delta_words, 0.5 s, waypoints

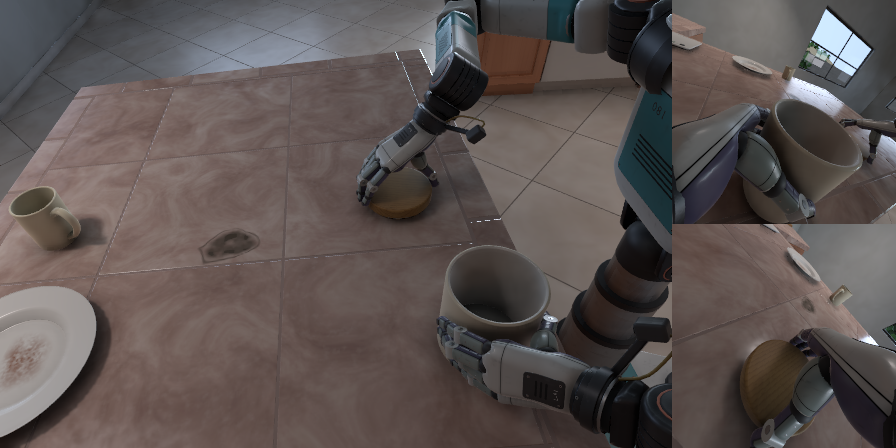R 72 567 623, 0 100 0, -95 0 -30, 93, tips 16 -23 116, 21 116 111, 4 118 114, -12 115 114, -28 109 92. L 159 513 309, -5 46 89, 100 0 5, 93, tips 15 17 119, 21 -111 115, 4 -110 121, -13 -106 119, -28 -99 99. Camera 588, -6 72 70, 100 8 0

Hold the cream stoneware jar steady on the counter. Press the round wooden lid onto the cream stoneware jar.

R right 1 up 10 tipaway 0t499510504i500493504m500495503r500495502l500497503 L away 1 tipaway 0t498488502i499513504m500505501r500505501l500500500
